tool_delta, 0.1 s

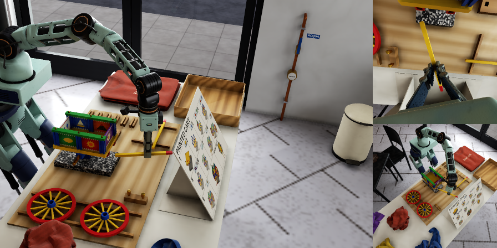R -77 968 1208, 0 100 0, -16 0 99, 8. Base. Camera 1070, 4 57 82, 100 -7 0

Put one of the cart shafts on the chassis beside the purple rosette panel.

R514476495500500528492 B500500500
